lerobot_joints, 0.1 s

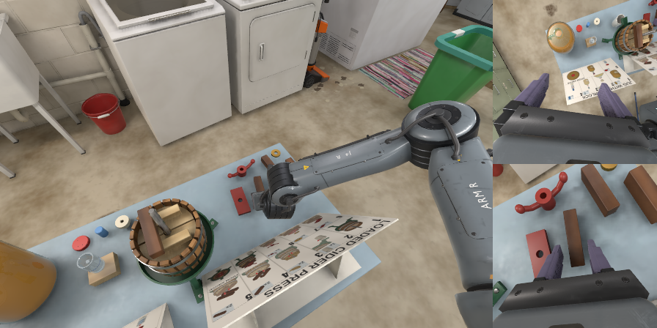R joints 94 43 -124 111 -54 -44 -10, 528 -263 31, 56 -17 -81, -29 -96 0, 48. L joints 168 6 135 78 77 73 3, 434 442 563, 18 -11 -98, -48 -88 1, 94. Torso joints 640. Base. Head -29 53. Camera 225 -35 706, 53 -29 -80, -48 -88 0
{"right_j1.pos": 93.9, "right_j2.pos": 42.7, "right_j3.pos": -123.9, "right_j4.pos": 111.3, "right_j5.pos": -53.6, "right_j6.pos": -43.6, "right_j7.pos": -10.5, "right_grip.pos": 51, "left_j1.pos": 168.2, "left_j2.pos": 6.3, "left_j3.pos": 134.7, "left_j4.pos": 78.2, "left_j5.pos": 77.1, "left_j6.pos": 73.5, "left_j7.pos": 3.2, "left_grip.pos": 100, "t1.pos": 640.4, "forward.pos": 0.0, "left.pos": 0.0, "turn_left.pos": 0.0, "pan.pos": -28.6, "tilt.pos": 53.0}

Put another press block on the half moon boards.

{"right_j1.pos": 92.3, "right_j2.pos": 43.1, "right_j3.pos": -123.3, "right_j4.pos": 110.4, "right_j5.pos": -52.2, "right_j6.pos": -44.3, "right_j7.pos": -12.2, "right_grip.pos": 51, "left_j1.pos": 168.3, "left_j2.pos": 6.4, "left_j3.pos": 134.8, "left_j4.pos": 78.1, "left_j5.pos": 77.1, "left_j6.pos": 73.6, "left_j7.pos": 3.3, "left_grip.pos": 100, "t1.pos": 640.1, "forward.pos": 0.0, "left.pos": -0.2, "turn_left.pos": 0.0, "pan.pos": -28.5, "tilt.pos": 53.0}
